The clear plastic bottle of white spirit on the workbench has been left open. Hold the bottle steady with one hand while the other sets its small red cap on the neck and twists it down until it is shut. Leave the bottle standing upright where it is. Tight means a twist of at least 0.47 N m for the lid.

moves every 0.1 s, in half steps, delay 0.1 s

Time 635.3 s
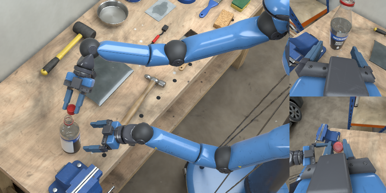C559 R463878464473560424406499533034e557856518 L479913457416551517520500598094e605898431

L465518507
L450528511502500501500
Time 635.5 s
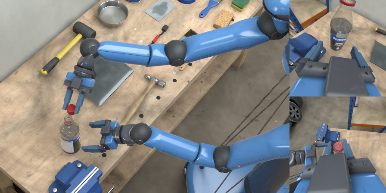C559 R463878464473560424406499533034e557856518 L476914458416551517520500598094e604897431

L444534514
L449530510
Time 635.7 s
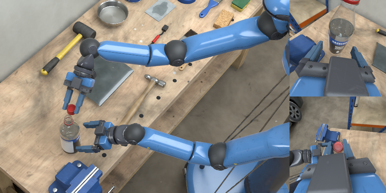C559 R463878464473560424406499533034e557856518 L470918459415550518520500598094e600894432

L459522510500500500492
L468518507
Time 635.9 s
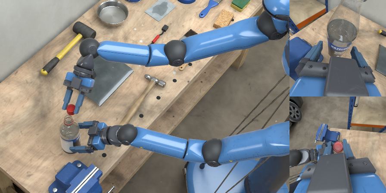C559 R463878464473560424406499533034e557856518 L465921460415550518520500598094e594889433

L478512507
L486508502
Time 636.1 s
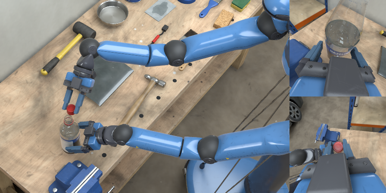C559 R463878464473560424406499533034e557856518 L461923461415550518520499598090e590885434

L492506501
R500500500 L494502501
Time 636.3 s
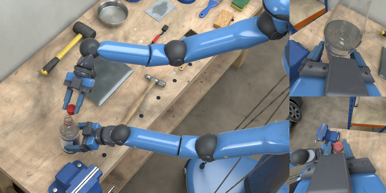C559 R463878464473560424406499533034e557856518 L460924461415550518520500598086e587882435

hold
hold
